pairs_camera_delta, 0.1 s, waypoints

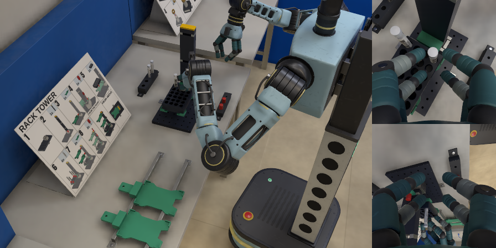R 157 -274 1655, -23 87 43, 80 42 -42, 22, tips 19 -19 131, 19 19 131, -19 20 131, -19 -20 131. L 18 -152 1548, -12 11 99, 98 -12 13, 22, tips 18 19 131, 19 -19 131, -19 -19 131, -19 19 131. Base. Camera 1117, 0 -71 -70

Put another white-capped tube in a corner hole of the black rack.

R: position x=+0 y=+0 z=+0 grip=+1 thumb thumb_x=+0 thumb_y=+0 thumb_z=+0 index index_x=+0 index_y=+0 index_z=+0 middle middle_x=+0 middle_y=+0 middle_z=+0 ring ring_x=+0 ring_y=+0 ring_z=+0 | L: position x=+0 y=-6 z=-7 grip=+1 thumb thumb_x=+0 thumb_y=+0 thumb_z=+0 index index_x=+0 index_y=-1 index_z=+0 middle middle_x=+0 middle_y=+1 middle_z=+0 ring ring_x=+0 ring_y=+0 ring_z=+0 | base forward=+0 left=+0 turn_left=+0.0
